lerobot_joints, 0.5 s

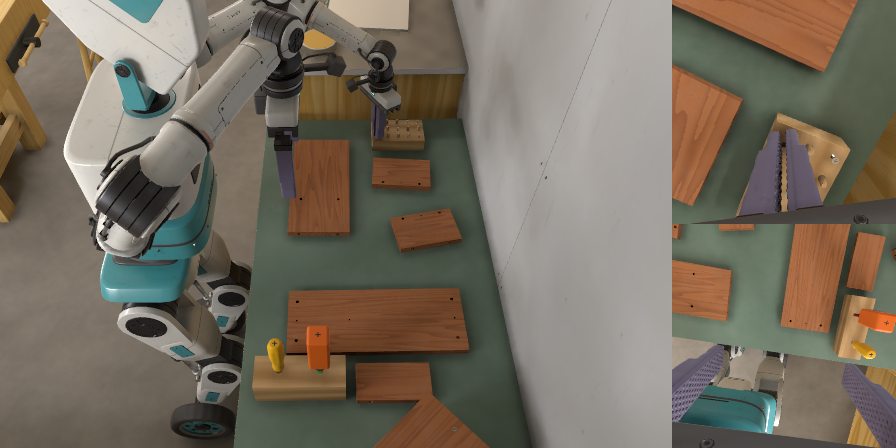R joints 155 31 -114 94 -36 102 -123, 342 -148 457, 0 0 -100, 0 -100 0, 128. L joints 102 45 -125 73 -74 67 -127, 547 361 59, 1 1 -100, -51 86 0, 6. Torso joints 368. Base. Camera 420 -864 1180, 0 62 -78, 100 -1 -1
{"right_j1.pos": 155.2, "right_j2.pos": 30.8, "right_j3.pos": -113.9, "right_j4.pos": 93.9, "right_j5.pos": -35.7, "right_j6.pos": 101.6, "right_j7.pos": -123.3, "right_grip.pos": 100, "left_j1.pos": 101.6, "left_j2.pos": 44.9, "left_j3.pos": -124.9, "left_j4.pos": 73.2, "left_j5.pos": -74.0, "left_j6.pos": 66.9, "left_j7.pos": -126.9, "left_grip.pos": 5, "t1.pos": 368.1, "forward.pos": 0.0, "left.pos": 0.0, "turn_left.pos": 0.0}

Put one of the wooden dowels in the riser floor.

{"right_j1.pos": 155.2, "right_j2.pos": 30.8, "right_j3.pos": -113.9, "right_j4.pos": 94.0, "right_j5.pos": -35.7, "right_j6.pos": 101.5, "right_j7.pos": -123.3, "right_grip.pos": 100, "left_j1.pos": 106.0, "left_j2.pos": 47.9, "left_j3.pos": -123.0, "left_j4.pos": 82.3, "left_j5.pos": -76.5, "left_j6.pos": 70.7, "left_j7.pos": -120.5, "left_grip.pos": 0, "t1.pos": 368.6, "forward.pos": 0.0, "left.pos": 0.0, "turn_left.pos": 0.0}
